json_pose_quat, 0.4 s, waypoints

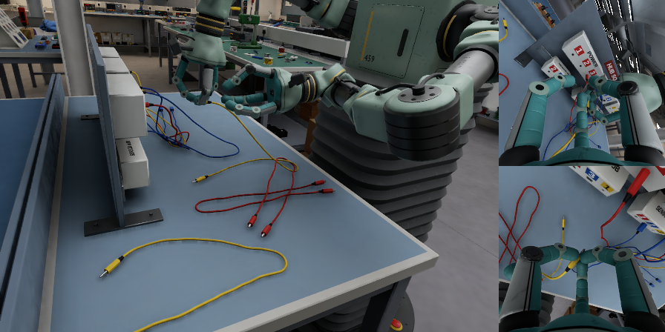R 590 -56 177, 18 -2 -98, 2 -100 2, 3, tips 0 -14 132, 4 3 131, -8 5 132. L 543 35 214, 98 -14 -10, 10 -1 99, 26, tips 0 21 146, 18 -10 147, -18 -11 147. Base. Camera 791 623 384, -41 -79 -46, -90 42 8
{"right": {"position": [0.590, -0.056, 0.177], "rotation": [0.010, 0.996, 0.010, 0.092], "gripper": 0.003, "thumb": [0.000, -0.014, 0.132], "index": [0.004, 0.003, 0.131], "middle": [-0.008, 0.005, 0.132]}, "left": {"position": [0.543, 0.035, 0.214], "rotation": [0.508, 0.560, 0.486, 0.438], "gripper": 0.026, "thumb": [0.000, 0.021, 0.146], "index": [0.018, -0.010, 0.147], "middle": [-0.018, -0.011, 0.147]}, "base": [0.000, 0.000, 0.000]}

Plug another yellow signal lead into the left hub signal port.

{"right": {"position": [0.600, -0.071, 0.187], "rotation": [0.010, 0.995, 0.006, 0.099], "gripper": 0.000, "thumb": [0.000, -0.006, 0.128], "index": [0.000, -0.004, 0.127], "middle": [0.000, -0.004, 0.124]}, "left": {"position": [0.533, -0.030, 0.215], "rotation": [0.509, 0.560, 0.485, 0.439], "index": [0.018, -0.011, 0.147]}}
